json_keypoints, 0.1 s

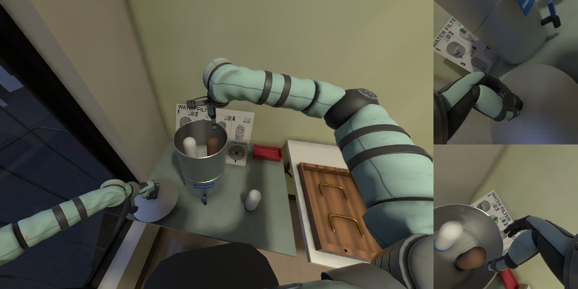R 513 -63 413, 0 0 -100, 100 1 0, 63, tips 13 1 105, 18 77 105, 3 78 105. L 439 230 70, 0 0 -100, -77 64 0, 29, tips 13 -17 105, 17 -58 106, 3 -58 106. Base. Camera 105 -11 725, 67 -11 -73, -16 -99 1
{"right": {"points": [513.1, -63.3, 532.5, 471.5, -63.5, 412.5, 554.8, -63.0, 412.6], "thumb": [12.7, 1.4, 104.6], "index": [17.7, 77.0, 105.0], "middle": [3.5, 77.6, 105.3]}, "left": {"points": [439.5, 230.1, 190.3, 420.5, 245.4, 70.3, 458.0, 214.1, 70.3], "thumb": [12.9, -16.8, 104.8], "index": [17.4, -58.3, 105.6], "middle": [3.3, -58.2, 105.7]}, "base": [0.0, 0.0, 0.000]}

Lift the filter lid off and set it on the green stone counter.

{"right": {"points": [512.9, -63.3, 532.5, 471.4, -63.6, 412.5, 554.5, -63.1, 412.6], "thumb": [12.8, 1.4, 104.1], "middle": [3.4, 78.2, 105.3]}, "left": {"points": [439.2, 229.8, 176.6, 426.2, 240.5, 56.6, 452.0, 218.9, 56.6], "thumb": [13.9, -39.6, 98.8], "index": [16.6, -44.3, 101.6], "middle": [4.2, -51.2, 102.7]}, "base": [0.1, 0.1, 0.000]}
